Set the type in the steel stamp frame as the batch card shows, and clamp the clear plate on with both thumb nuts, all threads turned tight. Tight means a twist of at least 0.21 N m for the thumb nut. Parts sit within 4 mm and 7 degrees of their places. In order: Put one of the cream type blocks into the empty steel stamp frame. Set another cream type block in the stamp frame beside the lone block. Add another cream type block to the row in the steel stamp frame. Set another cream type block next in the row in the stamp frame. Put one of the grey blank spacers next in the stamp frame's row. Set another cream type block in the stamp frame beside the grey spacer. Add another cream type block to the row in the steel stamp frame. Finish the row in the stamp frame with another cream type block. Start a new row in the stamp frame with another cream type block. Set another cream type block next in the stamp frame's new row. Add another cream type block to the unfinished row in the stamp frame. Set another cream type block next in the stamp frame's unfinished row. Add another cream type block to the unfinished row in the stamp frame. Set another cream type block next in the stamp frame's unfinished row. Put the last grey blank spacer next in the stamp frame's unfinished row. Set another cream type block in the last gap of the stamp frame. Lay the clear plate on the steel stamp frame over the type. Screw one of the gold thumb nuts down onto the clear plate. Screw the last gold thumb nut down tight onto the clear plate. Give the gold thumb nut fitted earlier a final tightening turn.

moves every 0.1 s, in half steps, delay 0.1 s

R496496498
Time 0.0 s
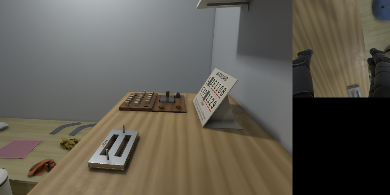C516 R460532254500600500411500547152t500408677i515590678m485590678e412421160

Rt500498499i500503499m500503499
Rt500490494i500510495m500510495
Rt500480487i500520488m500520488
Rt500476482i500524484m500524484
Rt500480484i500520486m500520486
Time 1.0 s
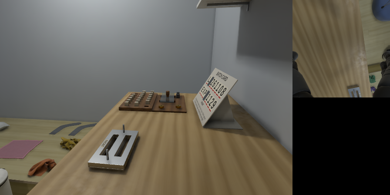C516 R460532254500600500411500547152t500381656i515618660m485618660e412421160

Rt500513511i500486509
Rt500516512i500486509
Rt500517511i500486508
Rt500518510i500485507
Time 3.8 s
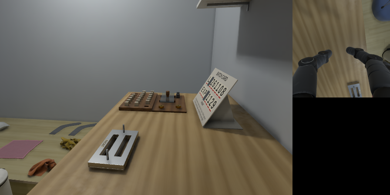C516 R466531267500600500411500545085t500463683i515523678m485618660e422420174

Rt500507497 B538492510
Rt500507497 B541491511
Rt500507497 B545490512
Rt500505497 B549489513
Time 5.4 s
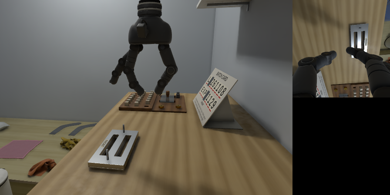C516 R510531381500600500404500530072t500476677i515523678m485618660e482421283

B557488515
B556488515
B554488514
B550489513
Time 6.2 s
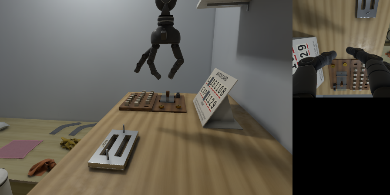C516 R524531439500600500402500522072t500476677i515523678m485618660e504421337

B532493508
B527493507
B523495506
B518496505
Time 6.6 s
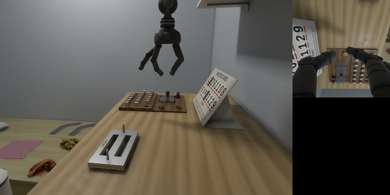C516 R528531455500600500402500520072t500476677i515523678m485618660e509421352

B513497504
B508498502
hold
hold
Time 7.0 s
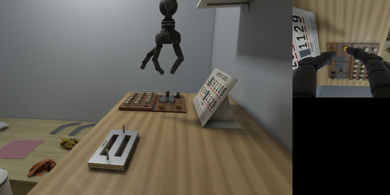C516 R529531462500600500402500519072t500476677i515523678m485618660e511421357

hold
R492506519500502500500
R488518545500506500500
R482530570500510500500e501474589
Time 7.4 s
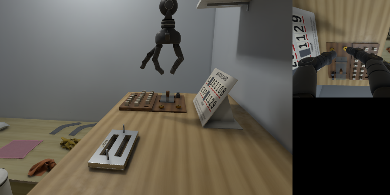C516 R528532465500600500402500520072t500476677i515523678m485618660e511418364

R478538582500512500500e497476598
R472544590500514500500
R471542592501514498500
R475538589503516499500
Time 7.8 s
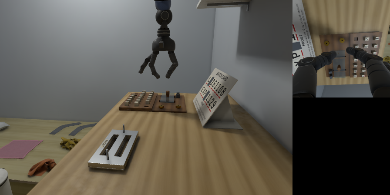C516 R524541482500600499404500529072t500476677i515523678m485618660e510413386

R475538587503516499500
R476538585502514501500e477506605
R475538589503514499500e472510605
R475538589503514499500e468518606
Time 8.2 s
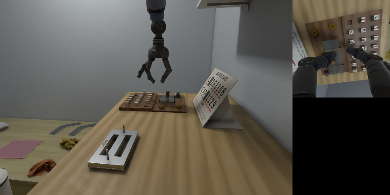C516 R519551501500600499408500539072t500476677i515523678m485618660e505414408

R475538587503514499500e466530599
R478534580503514499500e471546581
R483528569503512499500e474558565
R486520550503508499500e479554546
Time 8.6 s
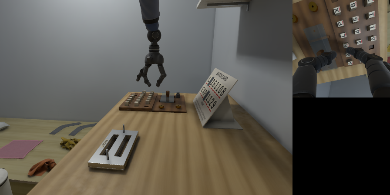C516 R515559520500600499412500548072t500476677i515523678m485618660e499421426

R491514533e486540535
R493504517
hold
hold
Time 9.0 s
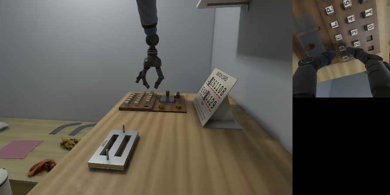C516 R513563526500600500413500550072t500476677i515523678m485618660e497425429

hold
R496512498500502500500
R494528500
R494530500
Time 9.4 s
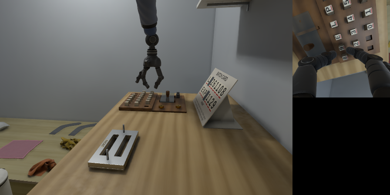C516 R513565526500600500414500551072t500476677i515523678m485618660e497427430

R496522498
R498516499
R497516497
R497512497
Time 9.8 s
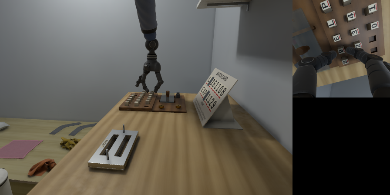C516 R513570527500600500414500551072t500476677i515523678m485618660e496430432

R496508498
hold
hold
R499496497
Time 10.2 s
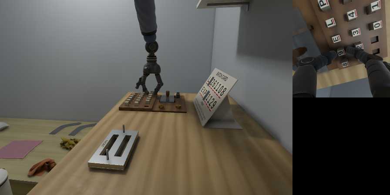C516 R512572527500600500414500551072t500476677i515523678m485618660e496431432

hold
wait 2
Rt500506500i500494500
hold
hold
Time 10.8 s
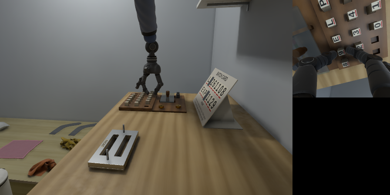C516 R513573527500600500414500551067t500480677i515519678m485618660e496431432

hold
Rt500503499i500497499
Rt500504499i500496498
Rt500505499i500494498
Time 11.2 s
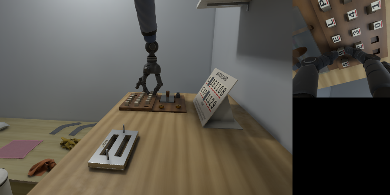C516 R513573527500600500414500551064t500481677i515518679m485618660e496431432

Rt500505499i500493498
Rt500505498i500493497
Rt500505498i500492497
hold
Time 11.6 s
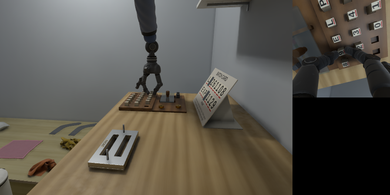C516 R513573527500600500414500551063t500482677i515517678m485618660e496431432

hold
R496476498
R496456494
R494438478
R488438454e522470457
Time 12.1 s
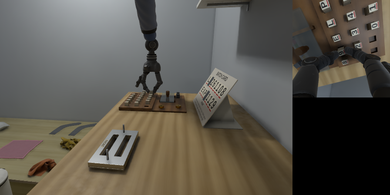C516 R512567526500600500414500551063t500482677i515517678m485618660e498427428

R481454423499502502500e532474433
R474478399
R471496385
R471496387
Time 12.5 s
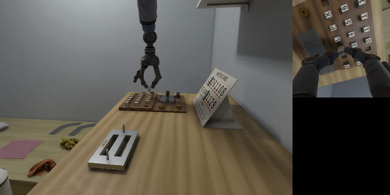C516 R508560509500600500414500551063t500482677i515517678m485618660e506423408

R471498387
R471498387499502502500e523502401
R471498387
R471496387
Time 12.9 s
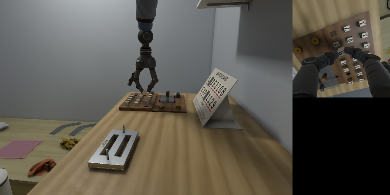C516 R502560485500600501415499552063t500482677i515517678m485618660e510424385

R471498385498502499500
R471498387
R471498387
R471496387499502502500
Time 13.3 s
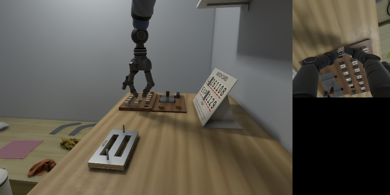C516 R496560461501600500415500553063t500482677i515517678m485618660e511427362

R471496387
R471498387e483516387
R471498387e478520383
R472496389e473520385
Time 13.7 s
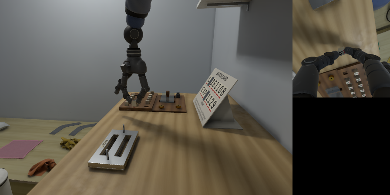C516 R490560438500600501416500554063t500482677i515517678m485618660e508430337

R472496389499502502500e467518385
R471498387e460514385
R471498387498502499500e456512381
R471496387e450504385
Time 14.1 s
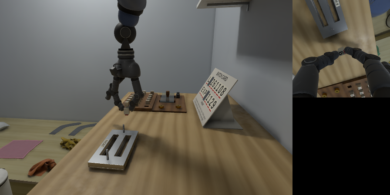C516 R485560414500600501416499554063t500482677i515517678m485618660e499433312

R471498387e442504382
R470498388499502502500e434502380
R470498388e427500386
R472498389e422494389
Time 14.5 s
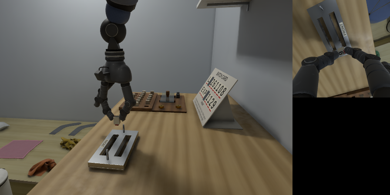C516 R479560390500600500417499555063t500482677i515517678m485618660e485433287

R474502399e425490403
R478508416498502499500e437492422
R486520449e462502454
R492528477e484512481
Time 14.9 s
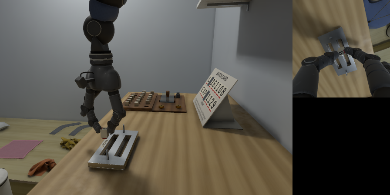C516 R474561370500600500417500556063t500482677i515517678m485618660e472432271

R500520496e500508500
R499506502
R498498504500500500500
hold
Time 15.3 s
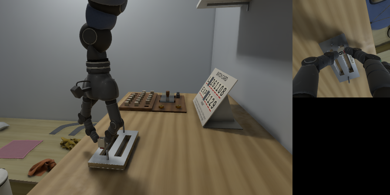C516 R474565369500600500417500556063t500482677i515517678m485618660e472433271

hold
R499502502
R501506503501502498500
R501508503
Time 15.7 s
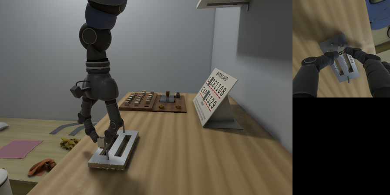C516 R474565369500600500417500556063t500482677i515517678m485618660e472433271

R499510502
R499510502
R499508502
R497508501
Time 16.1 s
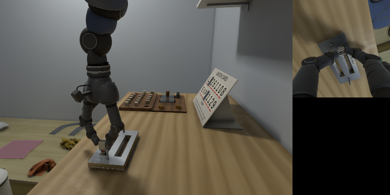C516 R474568369500600500418500557063t500482677i515517678m485618660e473434271

R497510501
R497510501e498514499
R499508502e499510497
R497506501e499508497
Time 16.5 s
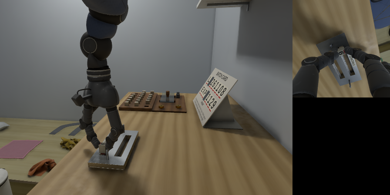C516 R474570369501600500418500557063t500482677i515517678m485618660e473435272

R497508501
R497508501
R497508501
R497506501
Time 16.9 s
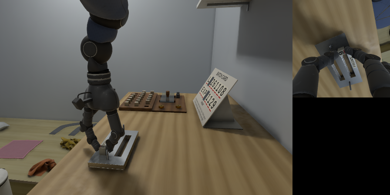C516 R474572369500600500418500557063t500482677i515517678m485618660e473436272

hold
hold
hold
hold
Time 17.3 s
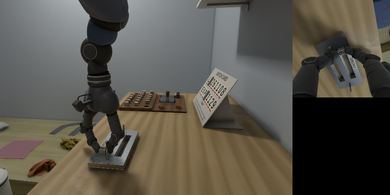C516 R474573369501600500418500557063t500482677i515517678m485618660e473436272

R499498502
R500500504
hold
hold
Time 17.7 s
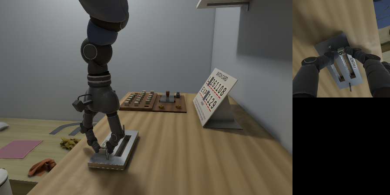C516 R474574369501600500418500557063t500482677i515517678m485618660e474436273

hold
Rt500490500i500504500
Rt500491499i500505500
Rt500492498i500507500
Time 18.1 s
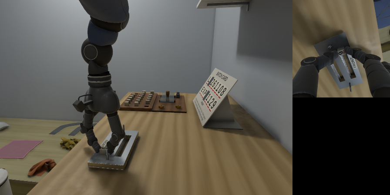C516 R474574369501600500418500557070t500476676i515519678m485618660e474436273

Rt500496500i500503500
Rt500500501i500499500
Rt500502501
hold
Rt500502500
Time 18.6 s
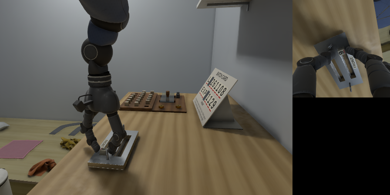C516 R474574369501600500418500557071t500476676i515521678m485618660e474436273

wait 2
R498472504
R500450511e498486495
R504446543e524492527
R510458577e556498564
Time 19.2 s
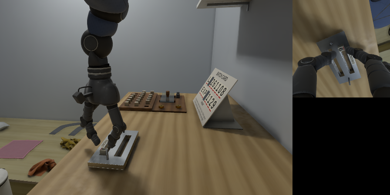C516 R475566373501600501418500557071t500476676i515520678m485618660e475434274

R514476603e576508595
R515492612499498502500e578510611
R517498613e575502619
R516498610500498500500e568496618
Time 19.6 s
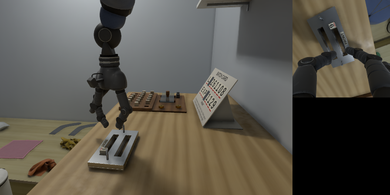C516 R478563395500600500417500556071t500476676i515520678m485618660e491435296

R514496609e560494617
R513496607501498498500e552492616
R513496607e546488620
R514496609500498500500e541488618
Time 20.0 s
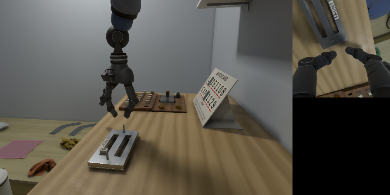C516 R482563418501600500417500555071t500476676i515520678m485618660e503433322

R515498607e534484618
R517496608
R514496605
R514496605503498499500
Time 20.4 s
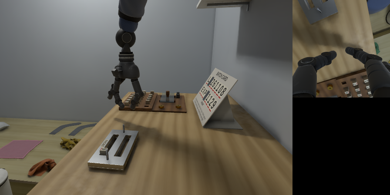C516 R486563441500600499416500555071t500476676i515520678m485618660e510429348

R514496605
R515496606500498500500
R515496607500498500500e502482613
R513496607e499480610
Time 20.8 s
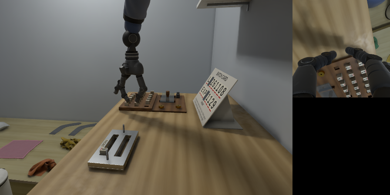C516 R489564464499600499416500553071t500476676i515520678m485618660e511425372

R515494607503498499500e492484605
R515496606e487502601
R515496607e484512597
R514496605501498498500e482512598
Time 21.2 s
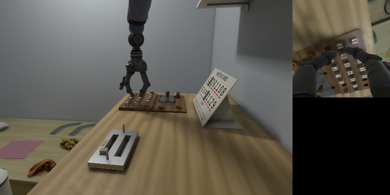C516 R493563487499600500415500553071t500476676i515520678m485618660e509424393

R513496607e476506602
R515496607e471504603
R515496607e467504603
R514496603503498499500
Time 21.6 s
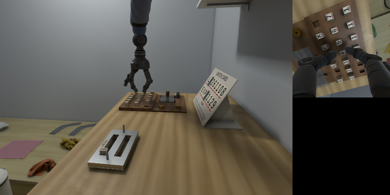C516 R497564510500600499415500552071t500476676i515520678m485618660e503424415

R512496593
R511502580
R506512554
R502516531
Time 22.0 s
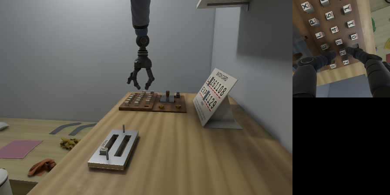C516 R499565527499600500414500551071t500476676i515520678m485618660e497427430

R500510511
R499500502
hold
hold
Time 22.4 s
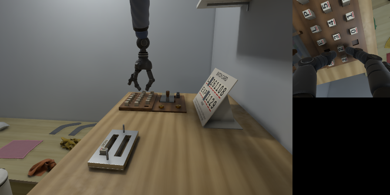C516 R500567529500600500414500551071t500476676i515520678m485618660e496428432

hold
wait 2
R497496497
hold
hold
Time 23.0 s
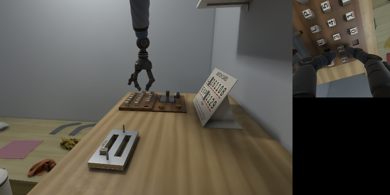C516 R500567529500600500414500551071t500476676i515520678m485618660e496428432

hold
R497506497500498500500e493504517
R496516494
R497520497
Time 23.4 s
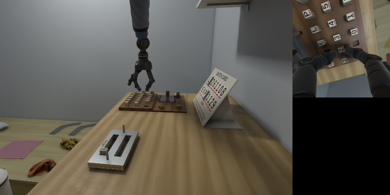C516 R500568529500600500414500550071t500476676i515520678m485618660e496428433

R498520495
R497512497
R497506497
R498500499500500500500
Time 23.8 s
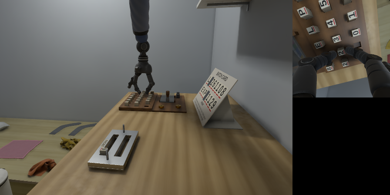C516 R500572528500600500414500550071t500476676i515520678m485618660e495430433

hold
hold
hold
Rt500506500i500496500
hold
